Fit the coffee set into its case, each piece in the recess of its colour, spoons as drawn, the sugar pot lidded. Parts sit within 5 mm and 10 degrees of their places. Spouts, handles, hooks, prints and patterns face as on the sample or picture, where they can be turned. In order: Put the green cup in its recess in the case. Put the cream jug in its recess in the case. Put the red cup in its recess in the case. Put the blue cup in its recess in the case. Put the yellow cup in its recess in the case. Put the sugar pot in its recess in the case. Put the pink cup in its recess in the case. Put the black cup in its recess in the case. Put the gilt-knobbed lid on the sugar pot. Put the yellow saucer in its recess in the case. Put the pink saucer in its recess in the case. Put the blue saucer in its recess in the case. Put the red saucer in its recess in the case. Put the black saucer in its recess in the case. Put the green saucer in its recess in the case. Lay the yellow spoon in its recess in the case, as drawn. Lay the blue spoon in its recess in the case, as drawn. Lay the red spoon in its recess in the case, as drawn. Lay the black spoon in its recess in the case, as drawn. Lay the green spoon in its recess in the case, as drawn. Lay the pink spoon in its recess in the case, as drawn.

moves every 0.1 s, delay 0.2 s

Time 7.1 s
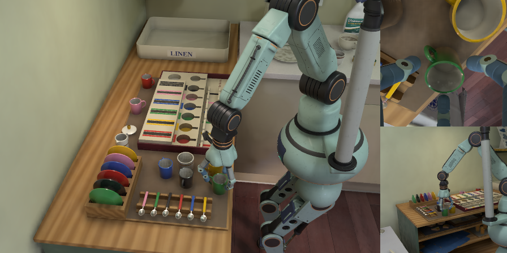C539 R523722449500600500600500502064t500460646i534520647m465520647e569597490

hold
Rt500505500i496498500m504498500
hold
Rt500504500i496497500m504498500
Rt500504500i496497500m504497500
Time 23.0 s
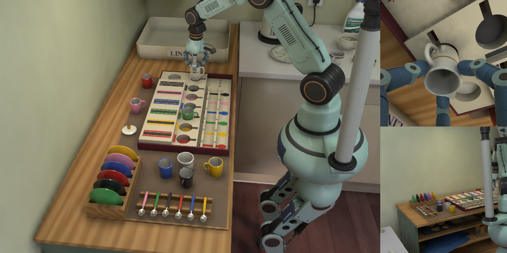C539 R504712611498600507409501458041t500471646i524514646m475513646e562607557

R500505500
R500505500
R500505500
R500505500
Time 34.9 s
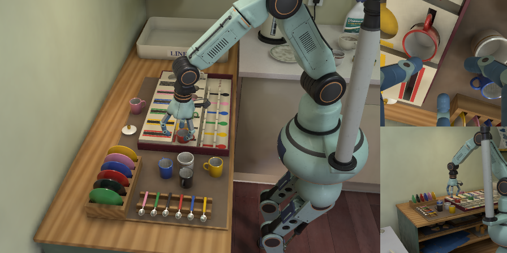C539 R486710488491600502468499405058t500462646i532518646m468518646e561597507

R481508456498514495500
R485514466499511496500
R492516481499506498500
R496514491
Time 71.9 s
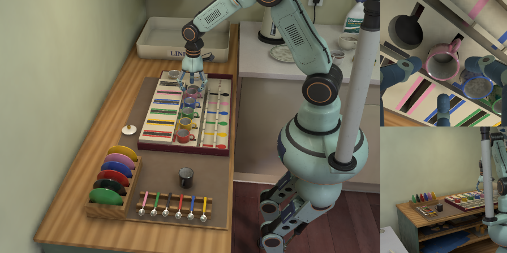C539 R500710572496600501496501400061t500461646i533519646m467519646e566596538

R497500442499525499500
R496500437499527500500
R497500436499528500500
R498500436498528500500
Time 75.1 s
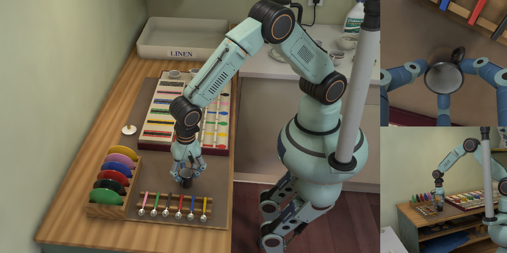C539 R496722456500600500403500522047t500469647i527516647m472516647e556606491

R500490506500498500500
R501478518500493500500m514492495
R502465534500487500500i487492495
R503459549500482500500
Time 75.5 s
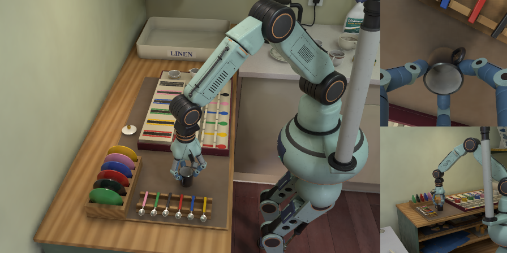C539 R496719458500600500402500520044t500470646i526515646m474515646e558603494

R503460560500478500500
R504470564500477499500
R503484565501476499500
R503494566501475500500
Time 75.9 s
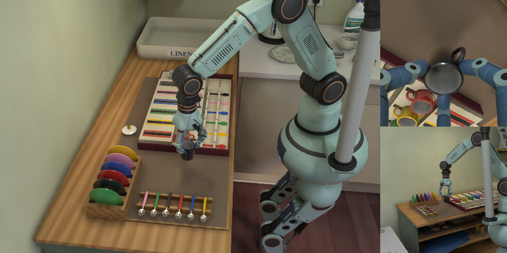C539 R497703480499600499400499492044t500470646i525515646m474515646e568593507

R503499565501476500500
R504500565501476499500
R504500566501475499500
R503500566501475500500
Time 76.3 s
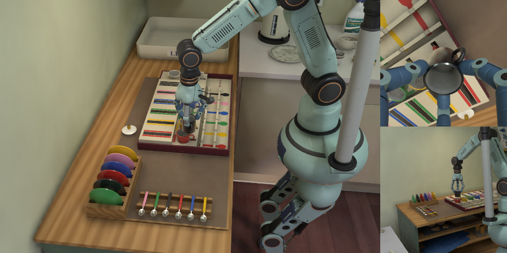C539 R498700508500600499410499457044t500470646i525515646m474515646e572590517

R503501566501475500500
R503501566501476500500
R503500565501476500500
R503500566501475500500
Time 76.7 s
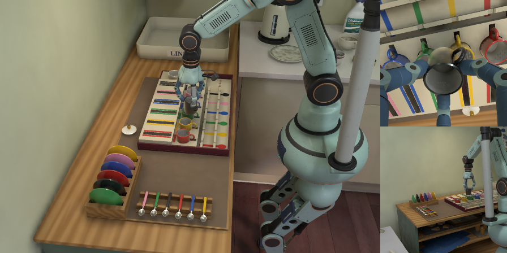C539 R500700536500600499432499427044t500470646i525515646m474515646e572590525

R503500566501475500500
R503501565501476500500
R503501565501477500500
R503502559501479500500
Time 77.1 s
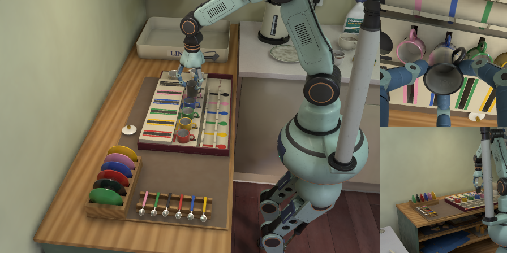C539 R501700565500600499463499407044t500470646i525515646m474515646e570593536

R502503549501482500500
R501511534501487500500
R500524517501493500500
R500528506
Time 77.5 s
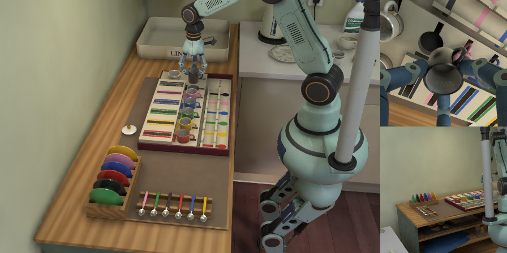C539 R502701588500600499492499400044t500470646i525515646m474515646e566599546

R500523501
R500514500
hold
Ri488491495m514491495
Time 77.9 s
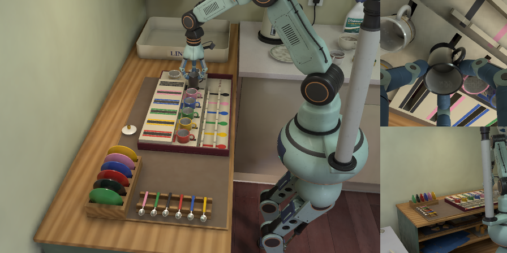C539 R502711591500600500495500400044t500470646i525515646m474515646e563602549

hold
hold
R500501500500499500500
R500504500500496500500
R500505500500496500500
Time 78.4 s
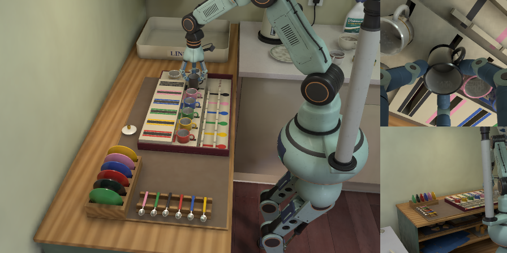C539 R502712591500600500495500400043t500470646i526515646m474515646e562602549

R500505500
R500505500
R500505500
R500505500
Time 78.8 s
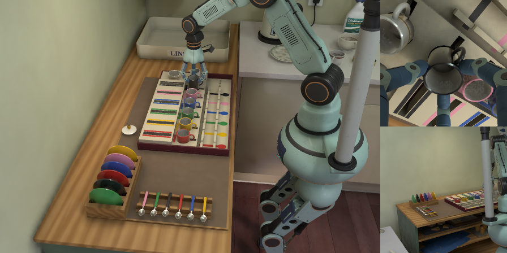C539 R502714591500600500499500400043t500470646i526515646m474515646e562603549

R500506500
R500506500
R500505500
R500505500
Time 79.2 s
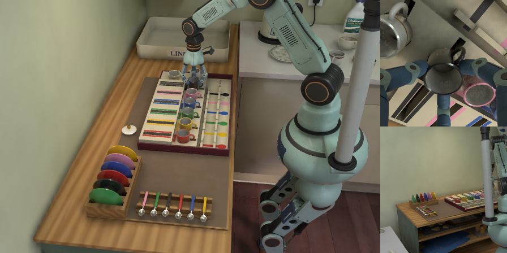C539 R502717591500600500499500400043t500470646i526515646m474515646e561604550

R500505500
R500505500
R500505500
R500504500
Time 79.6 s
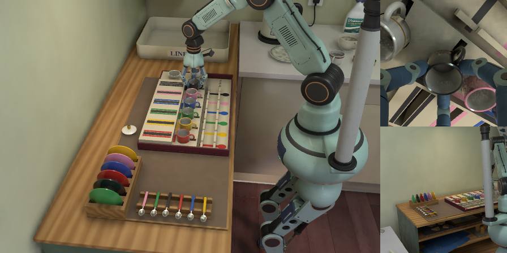C539 R502719591500600500499500400043t500470646i526515646m474515646e560605550

R500502500
hold
hold
R500501500t500506499i493496498m507495498
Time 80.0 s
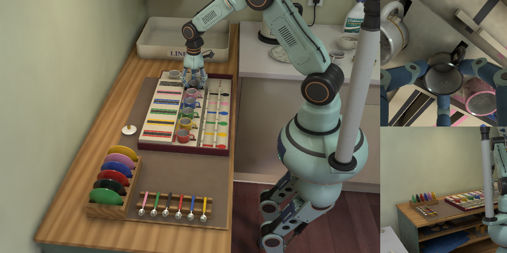C539 R502720591500600500499500400045t500469647i526515647m474515647e560605550

R500502500t500499500i499500500m501500500
R500501500t500498500i502501500m498501500
R500499500t500496500i504502500m496502500
R500493500t500494500i506503500m494503500
R500487499
R497481497i503502500m497502500
R493478493
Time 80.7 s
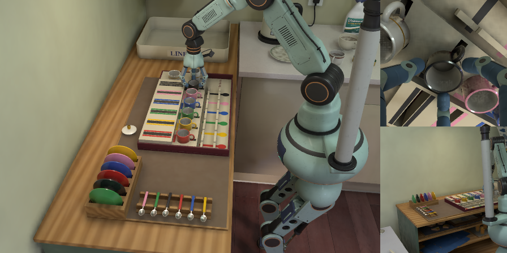C539 R502717591500600500499500400057t500463647i532518647m468518647e561604550

R482484483
R472494471500501500500
R463500462500502500500
R458500458500503500500
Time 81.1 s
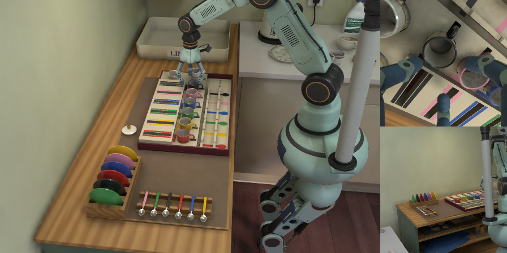C539 R495711583500600500499500400059t500462647i533519647m467519647e560603545

R456500456
R456500455499502501500
R457500456500502501500
R456500455500502501500
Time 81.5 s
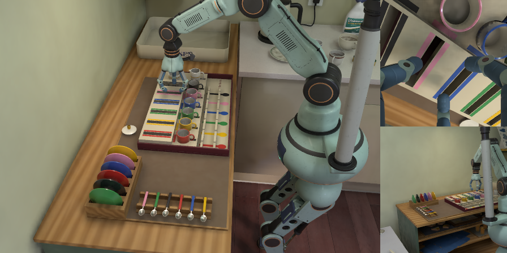C539 R477711564500600500495500400059t500462647i533519647m467519647e550609538

R455500454500502501500
R455501455499503501500
R456503455
R458507457500502501500
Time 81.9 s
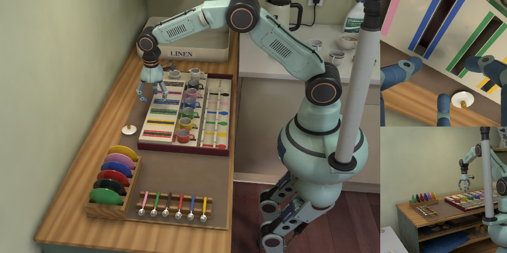C539 R460711547500600501492501400059t500462647i533519647m467519647e542616532

R461518461500502501500
R468528468
R479527479499501501500
R489517490
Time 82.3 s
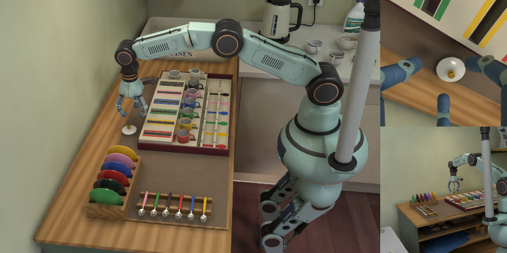C539 R441718527500600500489500401059t500462647i533519647m467519647e527640523

R496507497
hold
R499500500
hold
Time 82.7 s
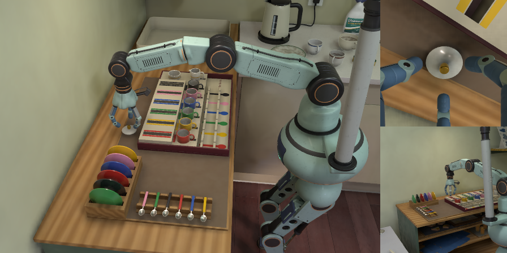C539 R438723525499600500489500401059t500462647i533519647m467519647e525646522

hold
Rt500506500i495497500m505497500
Rt500512500i489494500m511494500
R501504500500500499500t500512500
R501509500t500505500i495497500m505497500
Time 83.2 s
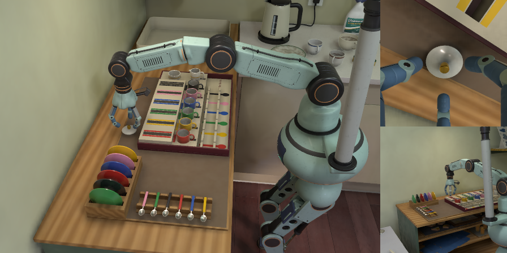C539 R438723525499600500489500401054t500466647i530517647m470517647e525647522

R501511500t500505499i494497498m506497498
R501511499t500504500i496498500m504497500
R500507499t500504499i496498499m504497499
Rt500502501i498499501m502499501
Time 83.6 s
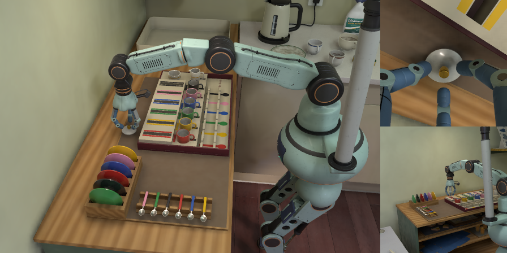C539 R438727525500600500489500401033t500476646i521512646m479512646e524648522

Rt500503499i496498499m504498499
Rt500499500i501500500m500501500
Rt500505500i496498500m504498500
Rt500504501i497498501
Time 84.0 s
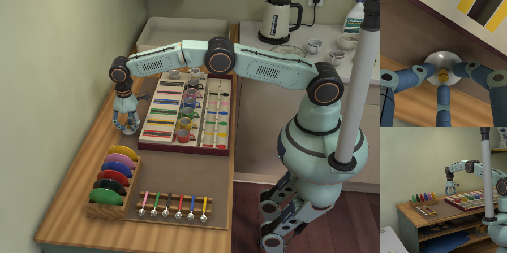C539 R438728524500600500489500401025t500479646i518510646m483510646e524649522

hold
Rt500505500i496498500m504498500
Rt500506500i495497500m504498500
Rt500506500m504498500
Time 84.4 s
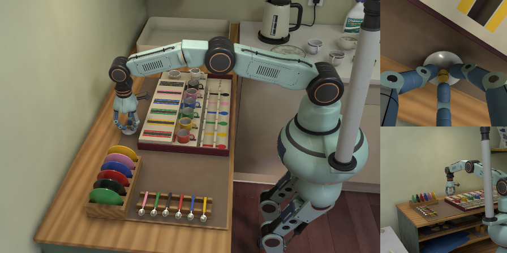C539 R438728524500600500489500401017t500484647i514508647m486508646e524649522

Rt500506500i495497500m504497500
Rt500503499i497498499m502498499
Rt500506496i492495495m507495496
Rt500510493i487492491m512493492
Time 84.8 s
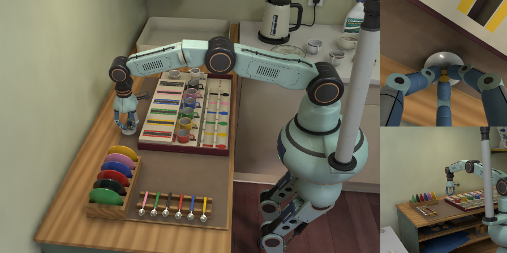C539 R438728524500600500489500401010t500488648i512507648m488507647e524649522

R500499501t500512494i486492491m514492492
R502494504t500511494m513493492
R504487509
R510475520
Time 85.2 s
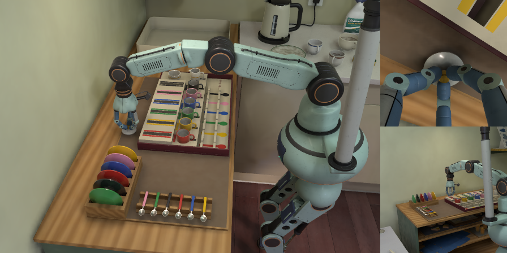C539 R439727525500600500489500401008t500489646i511506646m489506646e524648522

R516465533
R522464545
R525473551
R525484555
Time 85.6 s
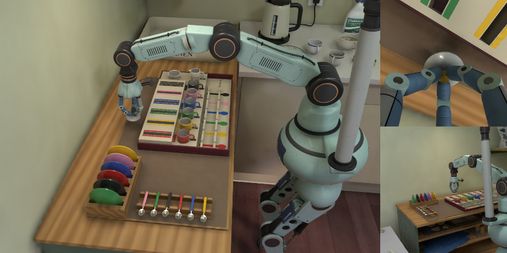C539 R445714538499600500489500401008t500489646i511506646m489507646e530634528

R526494556
R526499556501500499500
R526499555
R526500555
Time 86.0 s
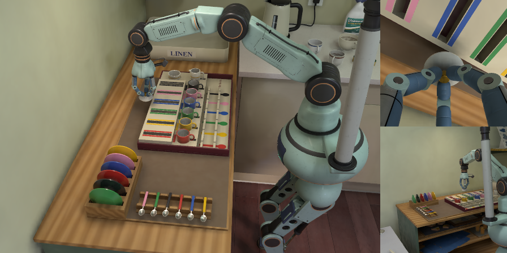C539 R455710560499600499489499401008t500489646i511506646m489507646e536626537

R526500555
R526500556
R526500556
R525500554
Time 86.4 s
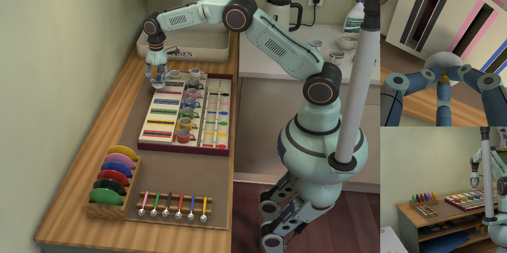C539 R467710587500600500489500401008t500489646i511506646m489507646e543623550

R525500552
R521501545
R516503534
R509505520
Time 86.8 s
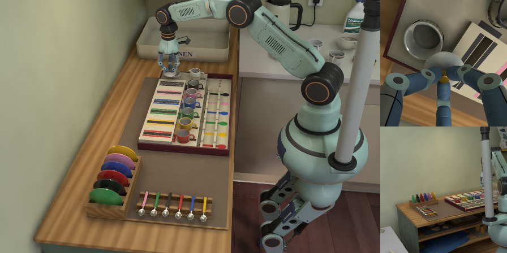C539 R478710609500600500489500401008t500489646i511506646m489507646e547625561

R503505508
R501502502
hold
R500500500
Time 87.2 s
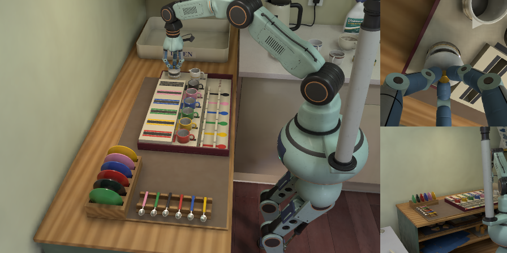C539 R480712614500600500489500401008t500489646i511506646m489507646e548627564

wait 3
R500500500
R501502501
R501503501
R501503501
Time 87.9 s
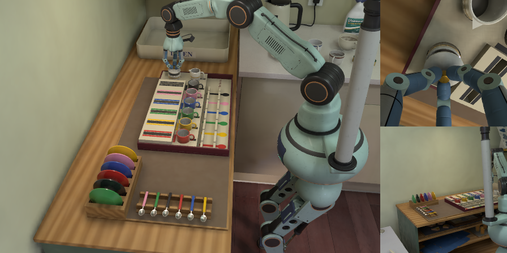C539 R480712615500600500489500401008t500489646i511506646m489507646e548627564

R501503500
R501504500
R500504500
R500504500
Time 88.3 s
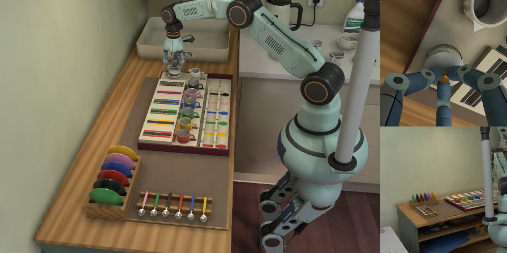C539 R481714615500600500489500401008t500489646i511506646m489507646e548627564

R500504500
R500505500
R500504500
hold
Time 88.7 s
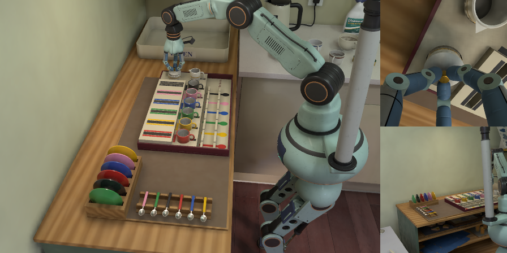C539 R481715615500600500489500401008t500489646i511506646m489507646e547628564

hold
R500501500t500507496i490494494m511495494
Rt500502499i497498498m504498498
R500500500t500499500i501501500m499501500
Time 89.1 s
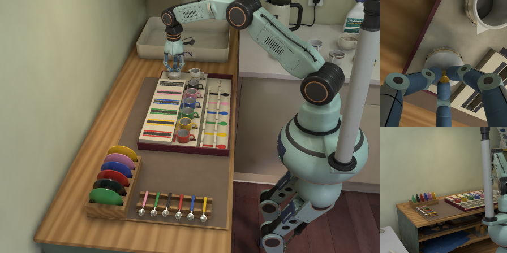C539 R481716615500600500489500401008t500489646i511506646m489507646e547628564

R500498500t500497500i502502500m497502500
R500493500t500495500i504502500m496502500
R500487498t500491500i507504500m492504500
R498477492i506503500m495503500
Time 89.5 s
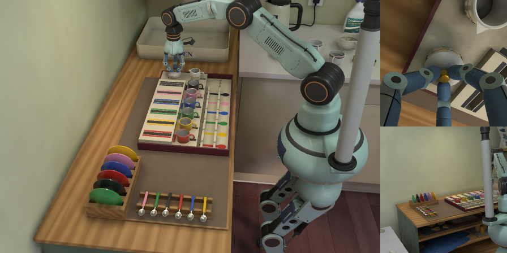C539 R480715615500600500489500401015t500485646i513508647m486508646e547628564

R496469483499500500500
R491472468499500501500
R487484454498500501500
R484493446498500501500
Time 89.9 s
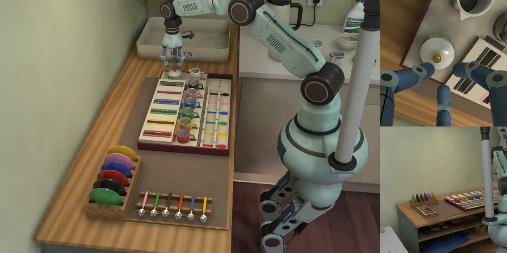C539 R479704607499600500489500401027t500478647i519511647m482511646e549621559

R484498443497500502500
R484500441497500502500
R484500442497501502500
R483500442497501502500
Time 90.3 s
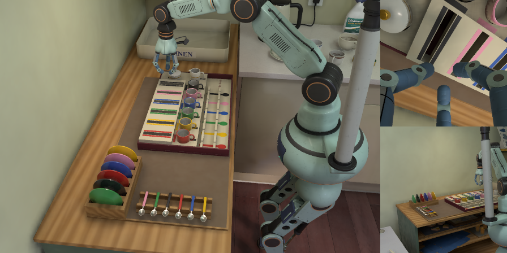C539 R472702582497600496488496401028t500478647i519511647m481511646e549614548

R483500441497500502500
R484500442497500502500
R484500443497500502500
R483500442497500502500
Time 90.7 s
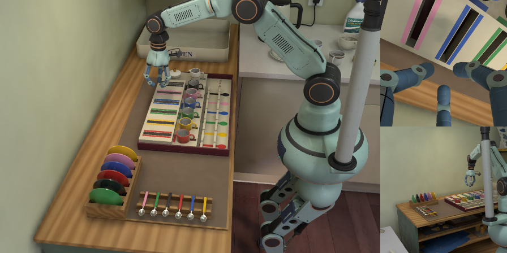C539 R464702557494600493488492401028t500478647i519511647m481511646e547611537

R483500441497500502500
R484500442497500502500
R483500441497500502500
R483500442497500502500
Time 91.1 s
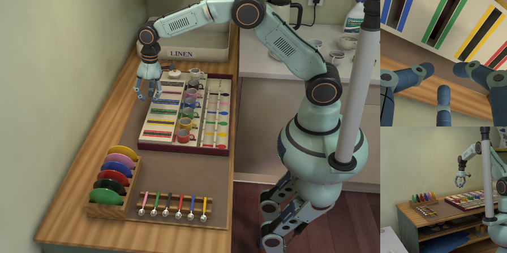C539 R457702531491599489488488401028t500478647i519511647m481511646e545612527

R483500441497500502500
R484500442497500502500
R484500442497500502500
R483500441497500502500
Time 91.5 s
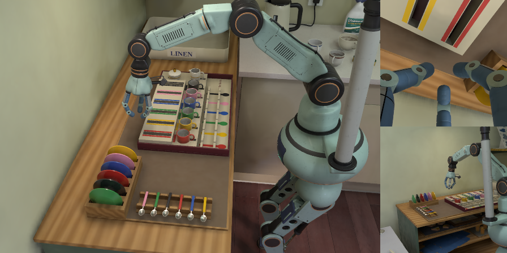C539 R450702505489598486488484402028t500478647i519511647m481511646e541616517

R484500443497500502500
R486500449
R488500460498500502500
R492501474
